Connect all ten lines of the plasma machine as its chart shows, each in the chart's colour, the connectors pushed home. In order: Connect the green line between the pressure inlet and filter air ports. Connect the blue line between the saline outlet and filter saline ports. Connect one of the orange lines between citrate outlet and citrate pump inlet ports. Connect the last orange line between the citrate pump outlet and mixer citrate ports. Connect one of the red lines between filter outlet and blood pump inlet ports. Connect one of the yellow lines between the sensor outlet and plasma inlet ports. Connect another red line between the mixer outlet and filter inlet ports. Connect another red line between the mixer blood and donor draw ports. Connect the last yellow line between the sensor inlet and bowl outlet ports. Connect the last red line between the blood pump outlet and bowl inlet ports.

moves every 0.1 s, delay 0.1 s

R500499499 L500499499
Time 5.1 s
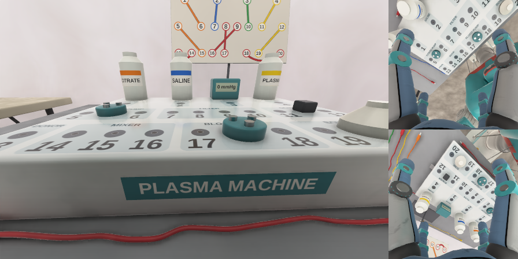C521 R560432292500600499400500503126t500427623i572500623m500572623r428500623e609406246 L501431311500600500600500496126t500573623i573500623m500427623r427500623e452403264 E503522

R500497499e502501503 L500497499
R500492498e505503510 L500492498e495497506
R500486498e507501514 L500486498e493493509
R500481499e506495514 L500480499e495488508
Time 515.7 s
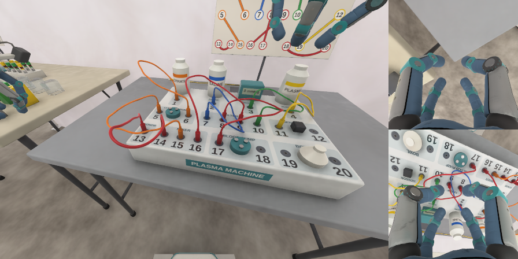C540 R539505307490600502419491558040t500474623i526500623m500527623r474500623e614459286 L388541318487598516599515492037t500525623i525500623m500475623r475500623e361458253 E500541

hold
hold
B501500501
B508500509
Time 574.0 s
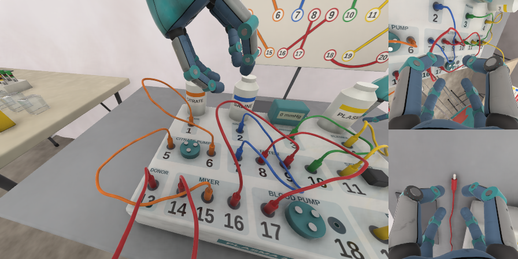C540 R628558336503598521420515442037t500474623i525500623m500525623r475500623e637468263 L513514299561579497556459572040t500527623i527500623m500473623r473500623e415441293 E500541

R499499501 L499498500
L499498498
hold
hold
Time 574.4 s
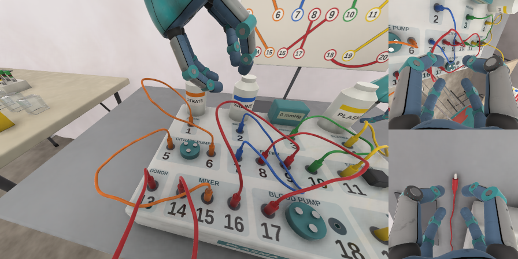C540 R627559337503598521420515442037t500474623i525500623m500525623r475500623e637469264 L512513299562579498555459573040t500527623i527500623m500473623r473500623e415441293 E500541

R499499501
R499499501
hold
hold
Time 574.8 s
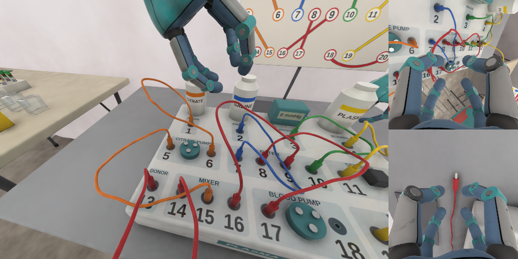C540 R627559337503598521420515442037t500474623i525500623m500525623r475500623e637469264 L512514299562579498555459573040t500527623i527500623m500473623r473500623e415441293 E500541

R500506501
R499515503499501500500
R499522505499503501500
R499526506499504501500
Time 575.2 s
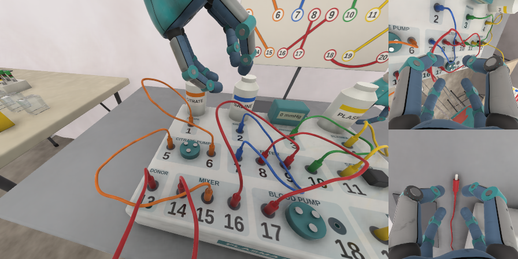C540 R627563338503598520420515442037t500474623i525500623m500525623r475500623e635472266 L512514299562579498555459573040t500527623i527500623m500473623r473500623e415441293 E500541

R500524503
R497522501
R498514500m500503501
R498509499
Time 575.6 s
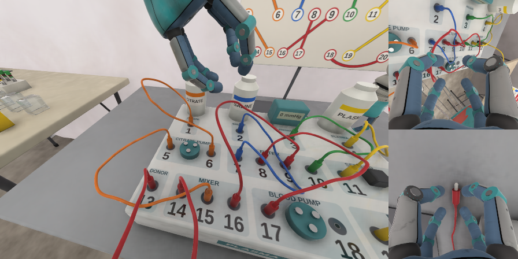C540 R627573340502598519418513445035t500474623i525500623m500523623r475500623e632479269 L512514299561579498555459573040t500527623i527500623m500473623r473500623e414441292 E500541

Rm500503501
hold
Rt500504500i496500500m500497500r503500500
Rm500495500r504500500
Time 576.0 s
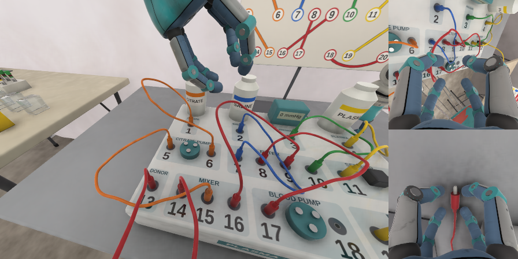C540 R627576340503598519418513445036t500474623i525500623m500524623r475500623e631481270 L512514299561579498555459573040t500527623i527500623m500473623r473500623e415441292 E500541

Rt500504500i496500500m500495500
Rt500504500i496500500m500495500r504500500
Rt500504500i496500500m500495500r504500500
Rt500504500i496500500m500495500r504500500
